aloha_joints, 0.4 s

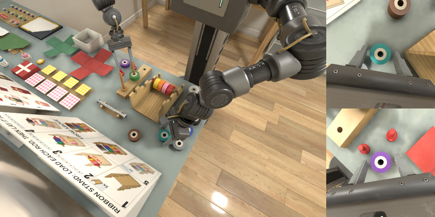R joints 99 51 -122 124 -39 -12 -85, 469 -226 841, 23 39 -89, 86 -50 0, 66. L joints 94 27 -116 79 -40 4 -80, 680 178 840, 32 -32 -89, -70 -71 0, 63. Torso joints 682. Camera 903 304 1437, -45 -29 -84, -58 81 3
[1.644, 0.478, -2.021, 1.378, -0.704, 0.066, -1.390, 0.57, 1.731, 0.889, -2.126, 2.162, -0.679, -0.210, -1.489, 0.60, 0.682]

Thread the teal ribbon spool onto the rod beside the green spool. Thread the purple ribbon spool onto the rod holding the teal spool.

[1.644, 0.477, -2.021, 1.377, -0.704, 0.067, -1.390, 0.34, 1.730, 0.889, -2.126, 2.160, -0.678, -0.209, -1.489, 0.34, 0.682]
